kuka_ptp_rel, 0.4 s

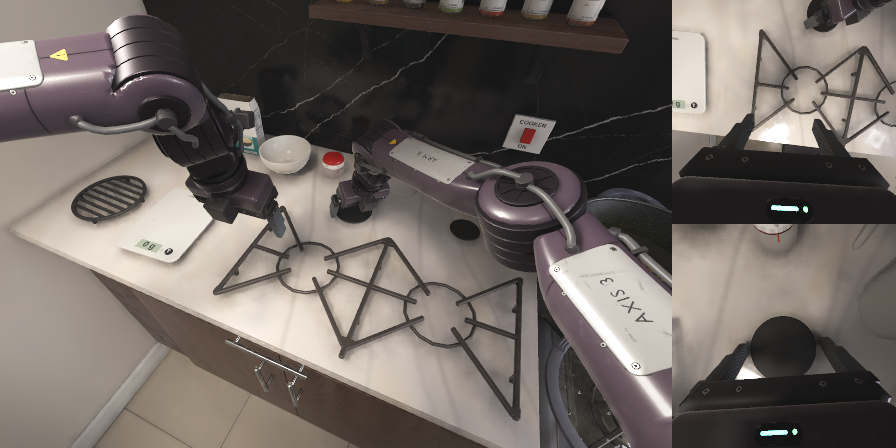R joints 88 -1 -117 33 -49 12 115, 740 -47 925, 38 14 -91, 33 -94 0, 107. L joints 122 41 -109 110 -73 11 140, 508 137 1107, 26 -9 -96, -34 -94 0, 84. Torso joints 775. Base. Head 0 46. Camera 138 1 1487, 69 0 -72, 0 -100 0

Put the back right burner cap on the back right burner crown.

R: PTP_REL {A1 0.09, A2 0.58, A3 0.24, A4 1.23, A5 0.35, A6 -0.98, A7 0.26}
R: GRIP(83.4)
